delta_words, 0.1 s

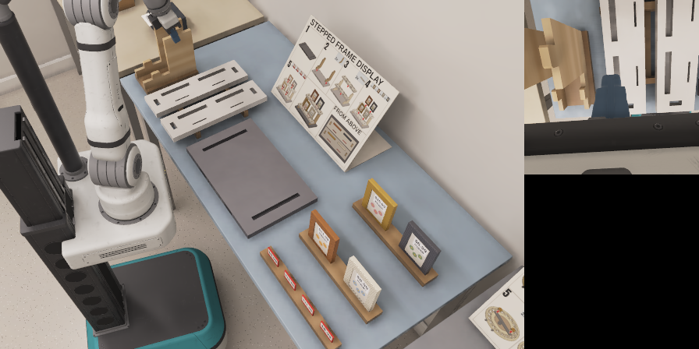R -274 1006 1295, 20 97 14, 53 2 -85, 0. Base. Camera 1252, 0 80 60, 100 0 0

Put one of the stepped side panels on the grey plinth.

R left 13 up 1 away 29 tipnear 1 tipright 1 open 40
